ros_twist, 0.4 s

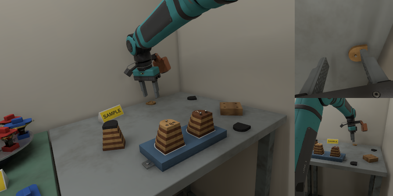R 854 256 59, 12 -12 -98, 69 72 0, 55. Camera 93 328 263, 96 -7 -28, -10 -99 -11

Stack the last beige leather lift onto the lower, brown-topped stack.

twist: {linear: {x: 0.046, y: 0.001, z: -0.032}, angular: {x: -0.01, y: 0.00, z: -0.10}}
gripper: {position: 0.055}
